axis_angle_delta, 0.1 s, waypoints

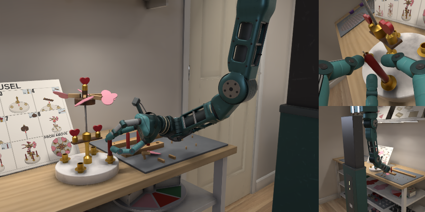R 353 296 901, 25 93 -28, 43 -36 -83, 29, tips 0 -22 152, 21 12 152, -19 11 151. Base. Camera -368 689 1162, 77 -61 -18, -62 -78 0

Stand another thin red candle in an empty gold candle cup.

position: 0.0 0.0 0.1; gripper: 3.0; thumb: 0.0 -0.1 0.1; index: -0.1 -0.1 0.1; middle: -0.1 0.1 0.0
base: 0.0 0.0 0.0
